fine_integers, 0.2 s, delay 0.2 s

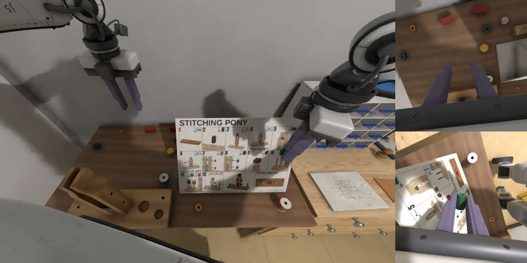R 409 -162 251, 1 0 -100, -97 24 -1, 18. L 454 337 282, 7 4 -100, 20 -98 -3, 40. Base. Head 15 47. Camera 147 21 559, 66 18 -73, 26 -97 0
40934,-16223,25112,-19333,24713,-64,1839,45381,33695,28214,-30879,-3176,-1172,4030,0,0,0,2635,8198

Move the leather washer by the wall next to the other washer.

40925,-16220,25104,-19337,24724,-70,0,48532,42158,20152,-30302,-5271,-2286,4030,-8,3,5,2618,8197
